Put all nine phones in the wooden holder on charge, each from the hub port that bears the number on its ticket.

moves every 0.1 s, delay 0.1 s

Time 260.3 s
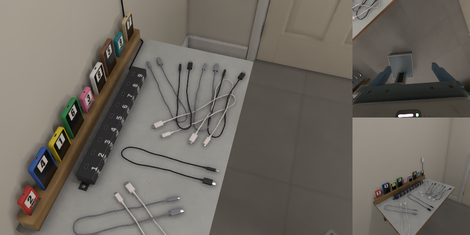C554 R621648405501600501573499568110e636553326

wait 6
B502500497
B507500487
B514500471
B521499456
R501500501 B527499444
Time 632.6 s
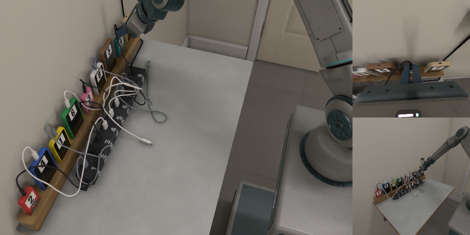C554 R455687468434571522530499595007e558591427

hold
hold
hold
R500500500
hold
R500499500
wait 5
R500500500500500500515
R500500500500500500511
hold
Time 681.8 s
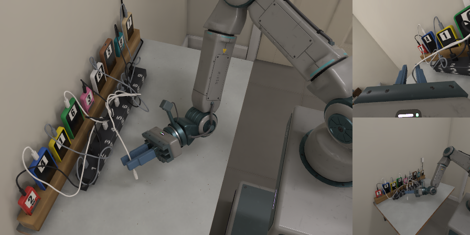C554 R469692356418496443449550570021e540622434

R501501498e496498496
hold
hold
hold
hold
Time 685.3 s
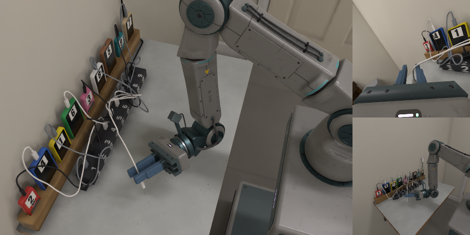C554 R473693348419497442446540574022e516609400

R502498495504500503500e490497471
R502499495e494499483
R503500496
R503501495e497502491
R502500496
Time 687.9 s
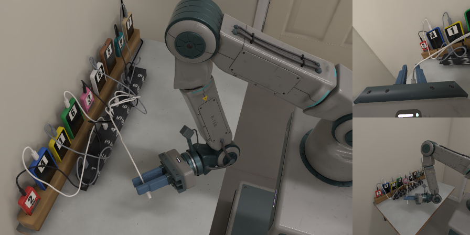C554 R476693342409500458462544582022e509609381

R502501496498501499500
R501501497
R501500498499500499500
hold
hold
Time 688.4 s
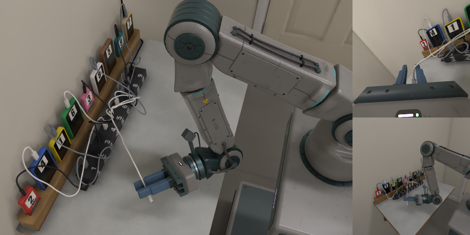C554 R477694340409501459464547581022e508610381

hold
hold
hold
hold
R500500499498500499500
R500500499496500498500
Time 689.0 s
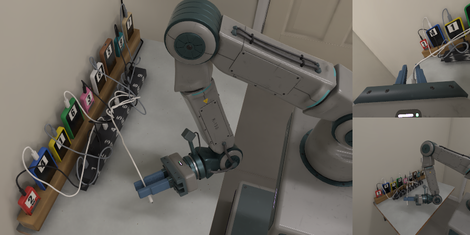C554 R477694340409501459464547581022e508610381

R500501499493500497500
R500501500491500496500
R501501500491500496500
R501501499491500496500
R500501499490500496500
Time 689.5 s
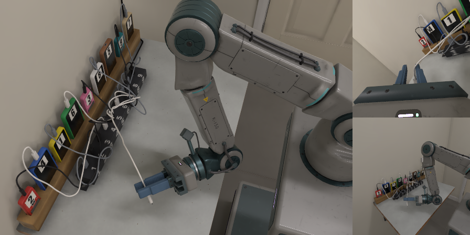C554 R477694340409501459468561573021e509611384

R500501500490500496500
R501501501491500495500
R500501500491500495500
R500501500490500496500
R500501500490500496500
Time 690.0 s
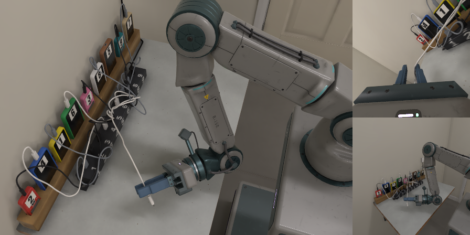C554 R477695339409501459474575560021e509612388

R501501500492500496500
R501501499493500497500
R501501499495500498500
R500500500497500498500
hold
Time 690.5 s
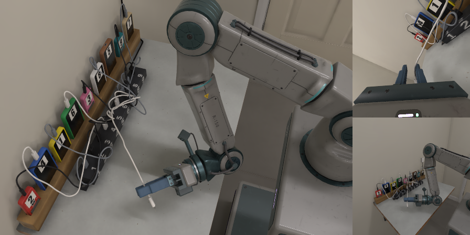C554 R477695339409501459479584550021e510614391

hold
hold
hold
hold
R500500500499500500500
R501500499497500499500
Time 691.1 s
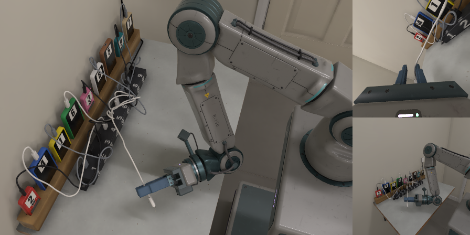C554 R477695339409502459479585549021e510614391

R501501499494500498500
R501502498492500496500
R501502498491499496500
R501501497491499496500
R501501498491500496500
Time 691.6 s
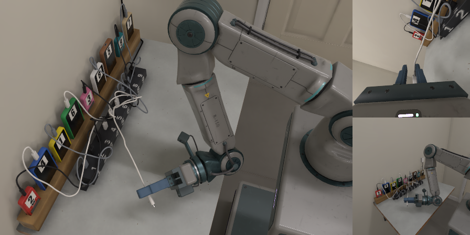C554 R478696338409501458484591538021e510616393

R501501498491500496500
R501501498491500496500
R501502497491500495500
R501502498491499496500
R500501499492499497500
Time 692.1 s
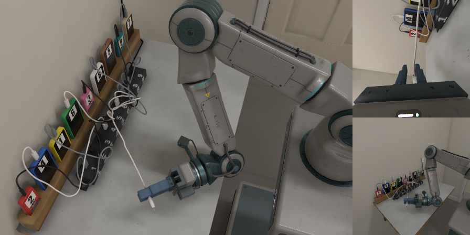C554 R478697337409502458492597521021e511618396

R500501499494500497500
R501500498496500498500
R501500499498500499500
hold
hold
hold
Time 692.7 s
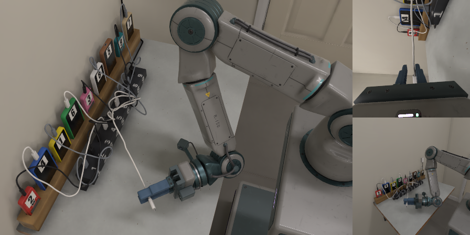C554 R478697337409501458495599513021e511620398

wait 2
R500500501502500501500
R499499502505500502500
R498498503509500504500
R498498503511500505500
R498499504512500506500
R498499504512500506500
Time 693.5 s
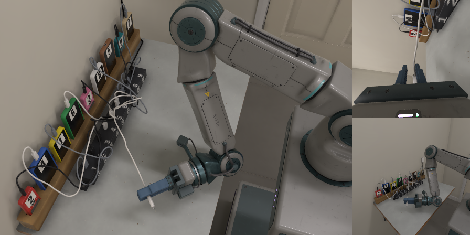C554 R477697338409502458490596525021e511617396

R499498503512500505500
R499498502512501505500
R500499502512501506500
R500499501512500506504
R500498501512500505500
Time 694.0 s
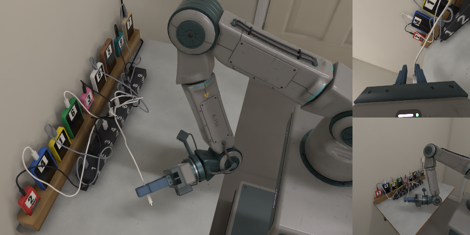C554 R477696339409501458480586546021e510615391

R500498500512500505497
R500499500512500506500
R500499501512500506500
R500499500512500505500
R500499500511500505500
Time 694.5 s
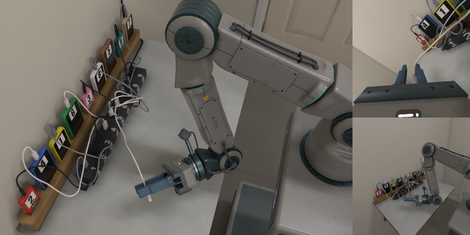C554 R477695340409501459472571564023e509613386

R500499500510500505500
R499499500509500504504
R500499500507500503500
R500499500504500502500
R500500501502500501497
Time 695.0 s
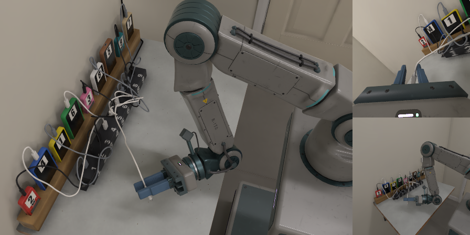C554 R477695340409502459466556576027e508611382

hold
R500500500
hold
hold
R500500500500501500500
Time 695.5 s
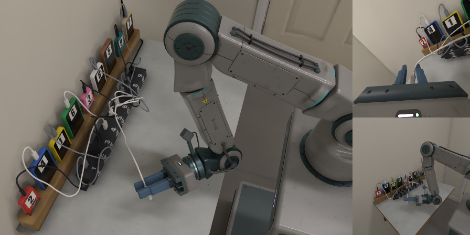C554 R477695340409502459466554577024e508611381

R500500499501503500500
R500500498501505500500
R499500498502508500500
R499500498503510500500
R500500497503509500500
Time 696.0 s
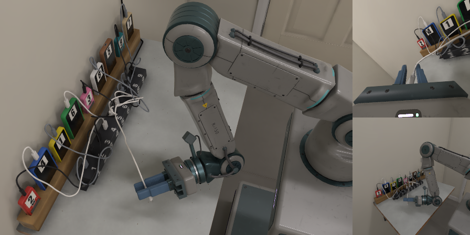C554 R476695340406502466472553580024e507612380

R501500497502507500500
R502500497501505500500e497504491
R502500496
R502500494500501500500
R501500495500501499500
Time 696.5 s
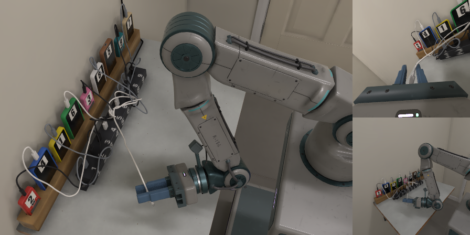C554 R477695338403503477481550585024e506614376

R501500495500501499500e499500492
R502500495
hold
R501500498
R501500499
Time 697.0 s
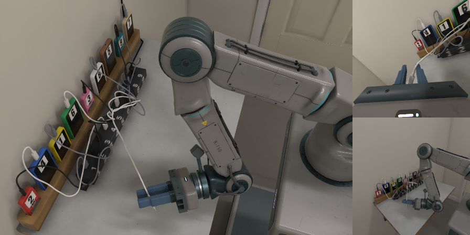C554 R477695335403504478483550585024e505614373

hold
hold
hold
hold
hold
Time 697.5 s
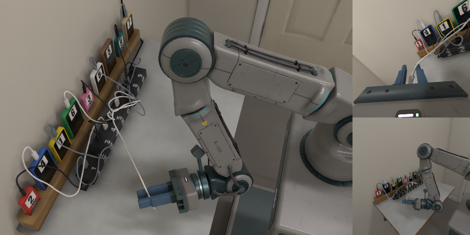C554 R478695335403504478483550585024e505614373

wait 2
R500500499498500499500
R500500499495499498500
R500500500493497498500
R500500501491496497500
R500500501490495497500
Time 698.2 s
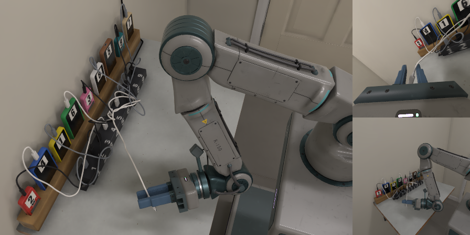C554 R478695335403505476483556581024e505614375

R500500501490495497503
R500500502490495497500
R501500501490496496496
R501500501490497495500
R500500500490498495500
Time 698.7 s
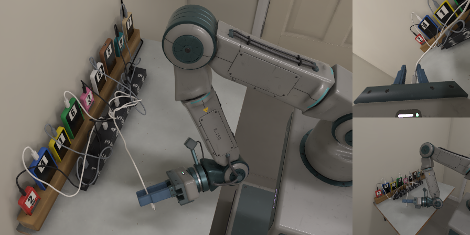C554 R478695335406505467480571567024e507613381

R500500500490498495500
R500501501490498495500
R500501501490498495500
R500502501490499494503
R500501501490499494500
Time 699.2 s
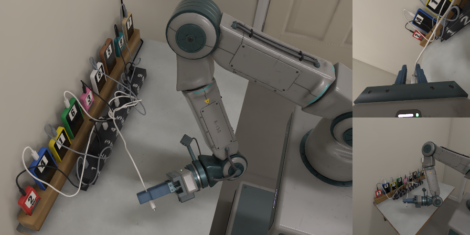C554 R478696336408508462486584552023e509612386

R500501501491498495494
R500501501490498495500
R500501500490499494500
R500500500491499495500
R500500500493498496500
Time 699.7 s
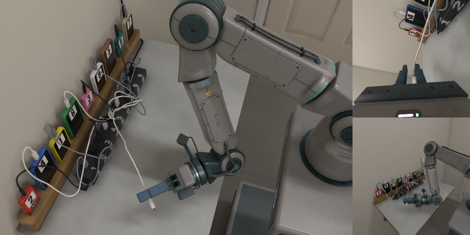C554 R478696336410510458494594535021e511611392

R500501500495499497500
R500500499497500498500
R501500499498500499500
hold
hold
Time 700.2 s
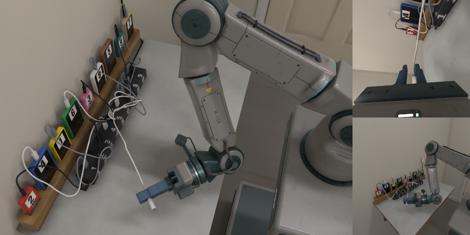C554 R478697336411511456499596526020e512611394

hold
hold
R499500500503499501500
R499501501505499501500
R500501501508499502500
R500501502510498502500
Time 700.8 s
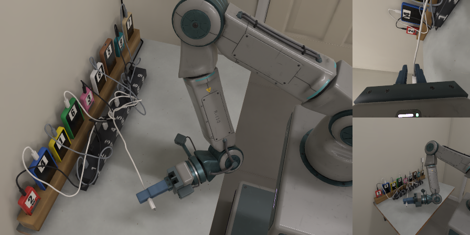C554 R478697336411511456497595530020e512610393

R500501502511498502500
R500502502511498502500e502493495
R499502502511498502500
R499502502511499502504
R500502501511499502500
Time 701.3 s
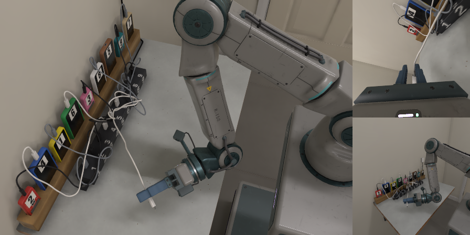C554 R477698337412517455492587548020e513606389

R500502502511498502497
R500504502511497501500
R501506501511497500500
R500506501511498500500
R500506501511498499500
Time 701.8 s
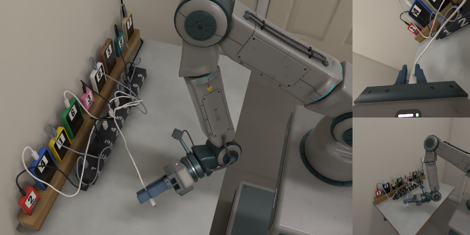C554 R477700338413524456488575565022e513602384

R501506500511497499500
R501507501511497499504
R500506502511497499500
R500506502510498498497
R500507501508499497500
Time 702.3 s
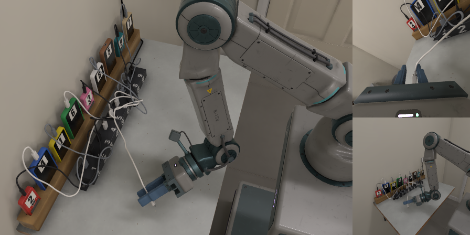C554 R478703339416534458485560578026e514598378

R500508501506499497500
R500509501504500496500
R500510501502501495500
R500510501501501494500
R500510501500501494500e500500494
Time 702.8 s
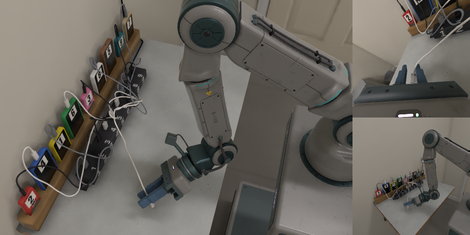C554 R477707339419544461488553584023e514596374

R500509500500501495500
R501508499501500496500e498500489
R501506500501500497500
R500504501
R500502501
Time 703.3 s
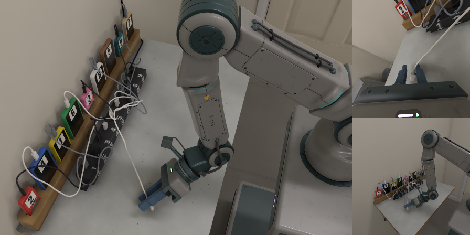C554 R478712339423551462493553584023e513596370

hold
hold
hold
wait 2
R501500499
R501500498
